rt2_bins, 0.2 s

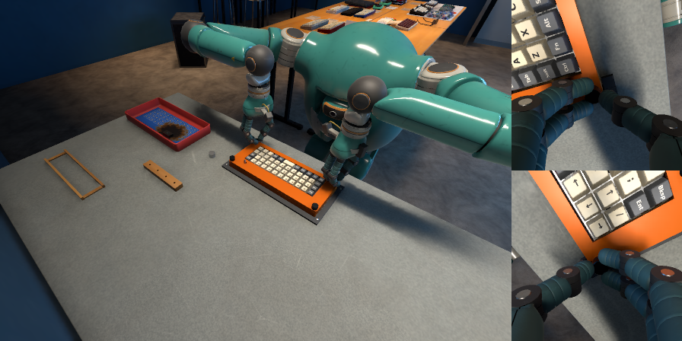R 400 -138 44, 0 -1 -100, 90 -45 0, 5, tips 0 -11 145, 12 10 146, -12 11 147. L 399 135 44, -1 0 -100, -94 34 1, 4, tips 0 10 144, 12 -11 147, -12 -10 145. Base. Camera 889 248 501, -56 -45 -69, -63 77 1

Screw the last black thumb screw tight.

0 128 128 128 128 128 127 255 128 129 127 128 128 128 128 126 127 128 128 128 128 128 128 255 128 128 128 128 128 128 128 128 128 128 128 128
